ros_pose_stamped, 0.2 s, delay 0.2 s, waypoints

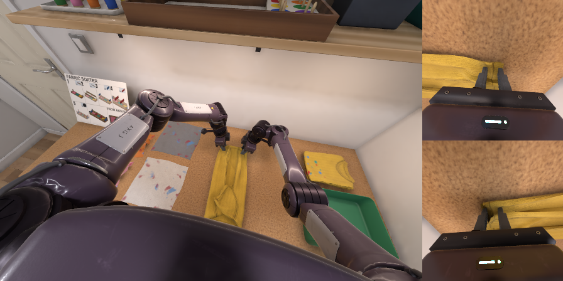R 590 -48 18, 0 23 -97, -100 -4 -1, 23. L 587 63 18, 0 -23 -97, 100 4 -1, 23. Base. Camera 126 19 711, 57 15 -81, 26 -97 0
right_pose: {position: {x: 0.5901, y: -0.0482, z: 0.0178}, orientation: {x: -0.716, y: 0.689, z: 0.080, w: 0.081}}
right_gripper: {position: 0.0229}
left_pose: {position: {x: 0.5866, y: 0.0625, z: 0.0180}, orientation: {x: 0.689, y: 0.716, z: -0.081, w: 0.080}}
left_gripper: {position: 0.0227}
base: {forward: 0.0000, left: 0.0000, turn_left: 0.000}

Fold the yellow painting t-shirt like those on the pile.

right_pose: {position: {x: 0.5858, y: -0.0483, z: 0.0147}, orientation: {x: -0.715, y: 0.690, z: 0.076, w: 0.083}}
right_gripper: {position: 0.0113}
left_pose: {position: {x: 0.5817, y: 0.0631, z: 0.0140}, orientation: {x: 0.689, y: 0.715, z: -0.077, w: 0.084}}
left_gripper: {position: 0.0111}
base: {forward: -0.0001, left: 0.0000, turn_left: 0.000}
